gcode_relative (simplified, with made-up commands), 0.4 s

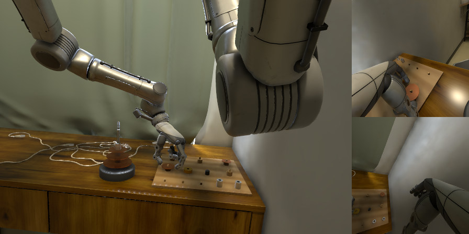R 562 13 370, 0 0 -100, 100 0 0, 104, tips 9 -10 133, 25 112 135, 7 113 135, -11 113 131. L 527 236 26, -16 -7 -98, -25 97 -2, 33, tips 14 -17 124, 16 -85 126, 7 -47 80, -11 -44 71. Camera 26 -244 323, 72 67 -18, 68 -73 7

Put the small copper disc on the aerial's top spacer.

T2 G91 G1 X0.0 Y0.0 Z0.0 A0.0 B0.0 C0.0 S24.7
T2 M100 (thumb) 1.0 -3.0 -1.0
T2 M100 (index) 0.3 8.1 -0.7
